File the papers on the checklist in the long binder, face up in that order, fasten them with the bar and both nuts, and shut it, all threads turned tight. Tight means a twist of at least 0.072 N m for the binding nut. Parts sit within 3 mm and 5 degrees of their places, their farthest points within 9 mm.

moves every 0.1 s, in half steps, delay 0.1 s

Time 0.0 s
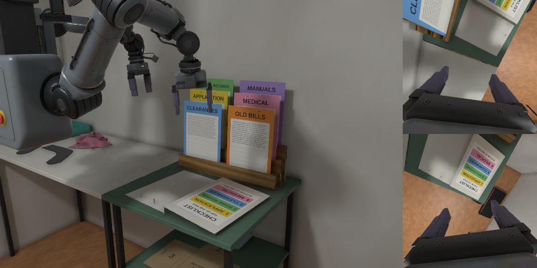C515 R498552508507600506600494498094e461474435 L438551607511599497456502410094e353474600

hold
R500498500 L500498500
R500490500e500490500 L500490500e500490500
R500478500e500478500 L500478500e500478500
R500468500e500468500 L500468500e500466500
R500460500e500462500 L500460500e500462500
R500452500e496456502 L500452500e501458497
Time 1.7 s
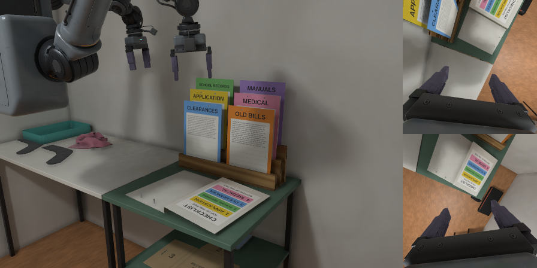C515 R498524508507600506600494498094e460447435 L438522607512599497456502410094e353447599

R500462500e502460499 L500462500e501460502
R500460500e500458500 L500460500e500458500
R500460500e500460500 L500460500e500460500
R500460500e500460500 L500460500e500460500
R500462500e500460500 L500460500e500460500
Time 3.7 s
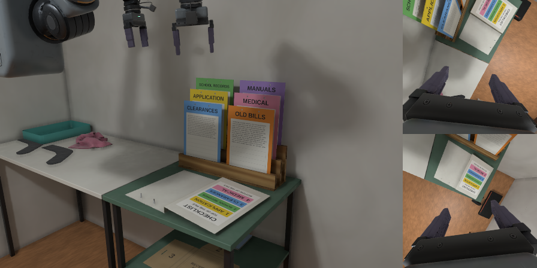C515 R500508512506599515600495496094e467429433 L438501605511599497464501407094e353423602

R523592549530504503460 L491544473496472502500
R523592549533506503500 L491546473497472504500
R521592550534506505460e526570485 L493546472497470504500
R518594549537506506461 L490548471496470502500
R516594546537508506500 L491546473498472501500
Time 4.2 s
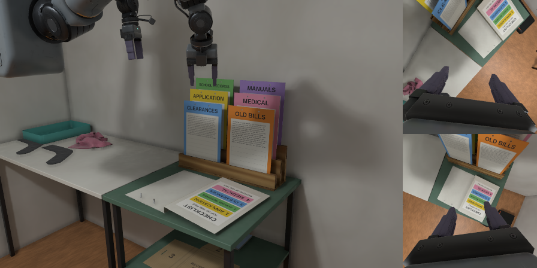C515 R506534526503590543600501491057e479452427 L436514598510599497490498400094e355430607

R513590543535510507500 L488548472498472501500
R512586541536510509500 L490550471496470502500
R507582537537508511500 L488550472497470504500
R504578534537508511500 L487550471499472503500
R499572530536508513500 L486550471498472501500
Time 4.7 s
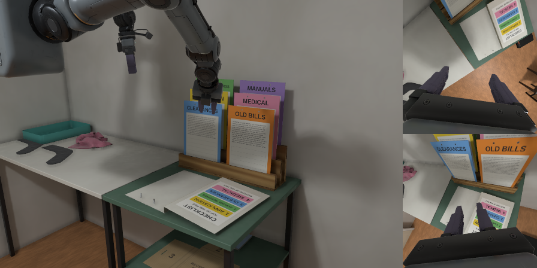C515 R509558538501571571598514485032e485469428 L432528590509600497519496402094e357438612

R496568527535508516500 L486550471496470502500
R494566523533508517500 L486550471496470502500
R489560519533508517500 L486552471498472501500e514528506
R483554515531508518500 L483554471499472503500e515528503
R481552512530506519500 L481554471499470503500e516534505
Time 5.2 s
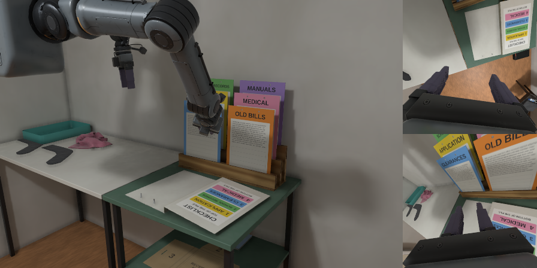C515 R508577545498544590593533486032e488490434 L428542582508600498546494411094e361447615

R478546509531504520500 L481554471498470501500e516536505
R473540505530504523500 L480554470498472501500
R470536502530504523500 L477558469499472503500
R466532499528502524500 L476558470499470503500
R462528495526500525500 L474558471498470501500
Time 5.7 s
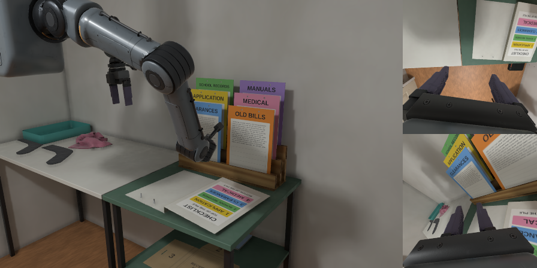C515 R501589547496516599584555495032e484514439 L423558573506600499569495428094e366457616

R460522491527500527500 L473560469498472501500
R456518489527498527500 L470562468499472503500
R453514486525498528500 L470564468499470503500
R449510483523496529500 L468566467499470503500
R445506481522494527500 L463568467499472503500e516550492
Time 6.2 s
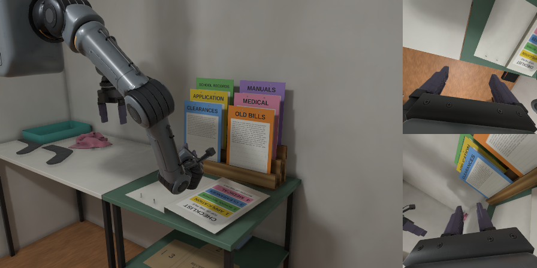C515 R489595544494489599567573512032e471534442 L415575565505600499587496451094e371471615

R444500477522492527500 L461566468499474503500
R442496473523492529500 L461566468498474501500
R437494469522490529500 L458568470500474500500
R432490467519488529500 L454566472501476502500
R433484465519486529500 L455564469499478503500
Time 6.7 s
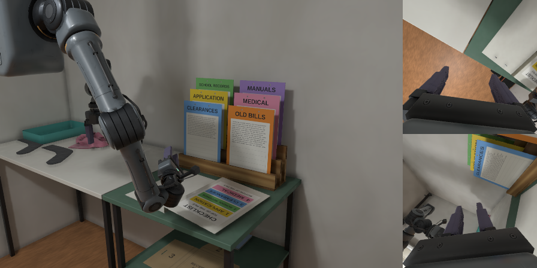C515 R472595537493466594543584534032e453547442 L404594556503600499597497475094e374487613

R430480464521486528500 L454564472499480503500
R426478461519484529500 L451564473501482502500e500554487
R423474458517484529500 L450562476501484502500
R426470455516482528500 L452556477501486502500
R427470458517482525500 L454548481501488502500
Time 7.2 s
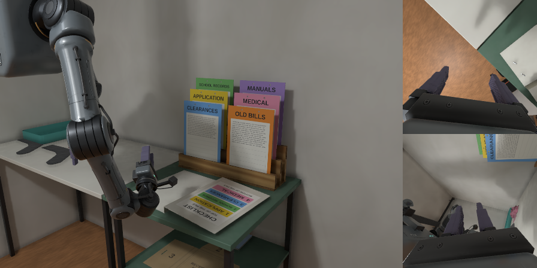C515 R452590527493448585514584552032e435552436 L391612548501600500600499494094e373504609

R443476468514486518500 L466536486500492500500e479546497
R460484478508490512500 L478524491500494500500e471544504
R480490488504494507500 L491512496e479528502
L497504499
hold
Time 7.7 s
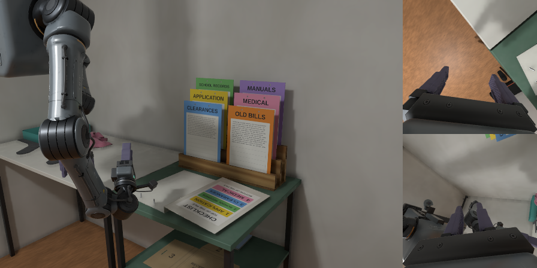C515 R438584519492439579494579561032e424550431 L382621545500600500600500501094e368515608

hold
hold
B503500494
B509499483
B515498471
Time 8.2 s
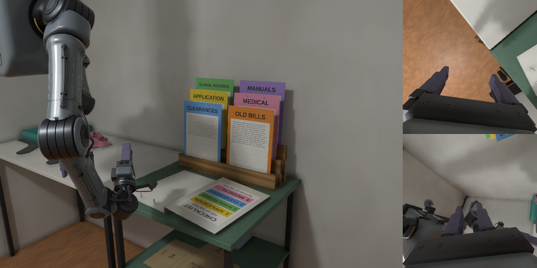C515 R439584519492439579494579561032e424550431 L383621545500600500600500501094e369515609

B520497460
B525495450
B530494442
B533494435
B536494429
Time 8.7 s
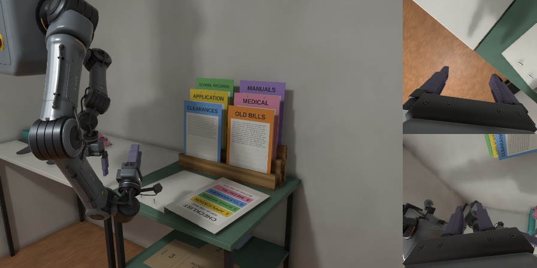C515 R449584514506439579504579561032e420550429 L398621549500600500599500484094e395515614

B537493426
B538493425
B537493425
B536493428
B534493432
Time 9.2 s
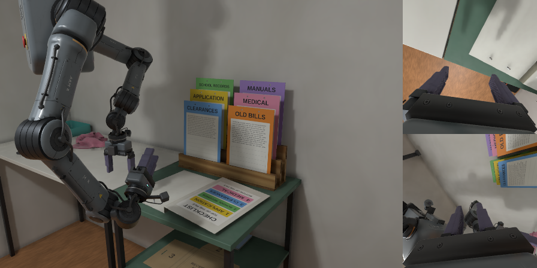C515 R464584502528439574521579558032e412550429 L425621550500600500590500457094e440515614

B531494438
B527495446
B523496455
B518497465
B512499476
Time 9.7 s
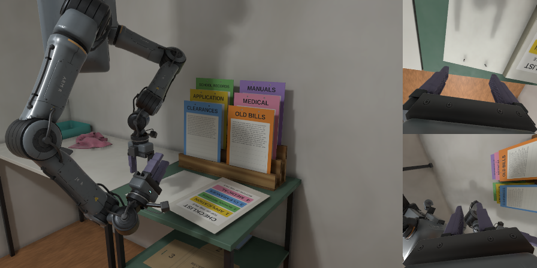C515 R473584489544439566534579551032e406550430 L446621545500600500578500438094e475515603

B505500488
hold
hold
hold
hold
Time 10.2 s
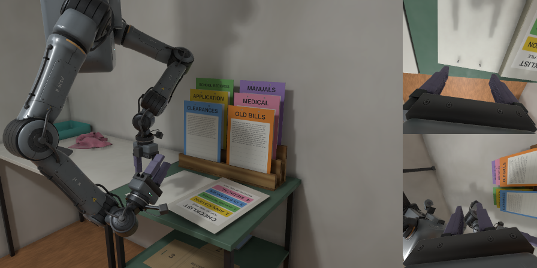C515 R474584487547439564536579550032e404550431 L450621543500600500575500434094e482515601

L499518498
L499540498e481536507
L496564497e460568523
L495578498e449576524
L495574498e451566518
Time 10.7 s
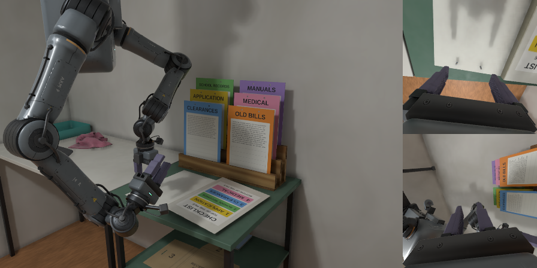C515 R474584487547439564536579550032e404550431 L450630543500600500575500434094e477524603

L499562498e462548508
L500548500e476530501
L501534497e480522501
L500518500
hold
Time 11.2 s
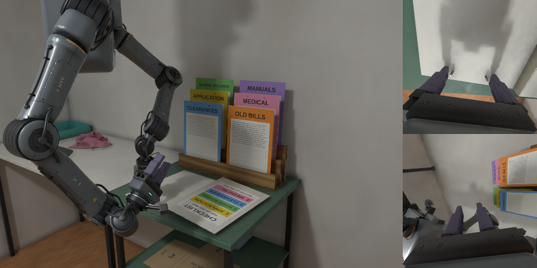C515 R474584487547439564536579550032e404550431 L449646543500600500575500434094e468536605

hold
L502500499500498500478
hold
L499500498500500500500
hold
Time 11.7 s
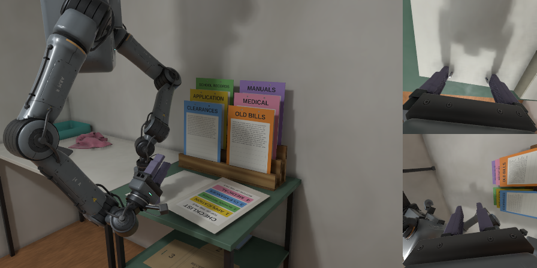C515 R474584487547439564536579550032e404550431 L449646543500600500576500435094e467536605

hold
hold
hold
hold
L483500511500504500500
L463500523500506500500e481512530
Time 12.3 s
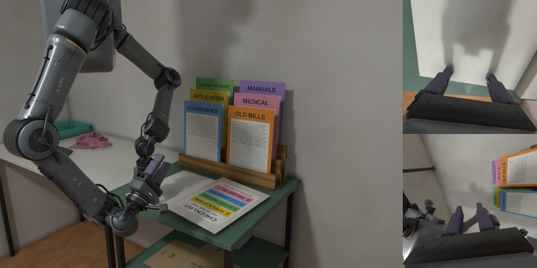C515 R474584487547439564536579550032e404550431 L449646543500600500575500434084e467536605

L442500536500508500500e466520548
L428500543500512500500e456524558
L424500550500518500500e450520561
L427500550500524500500e448516562
L431500550500532500500e454508559
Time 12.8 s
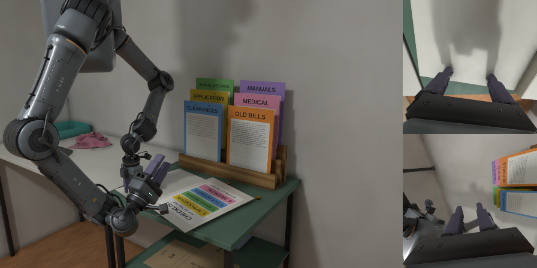C515 R474584487547439564536579550032e404550431 L431646554500600500565500424084e458541618

L438500550502538499500e463502550
L446500548502542499500e472496543
L450500548499544498500e481490539
L463500550500544500500e488484538
L477500552502542499500e491480536
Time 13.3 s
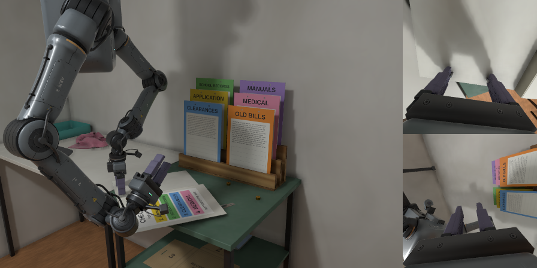C515 R474584487547439564536579550032e404550431 L415646568500600500530500405084e449541631

L491500554502542499500e494476537
L501500555500544500500e493472539
L508500556500544500500e492470542
L510500555502544499500e489472539
L512500554501544497500e488470538
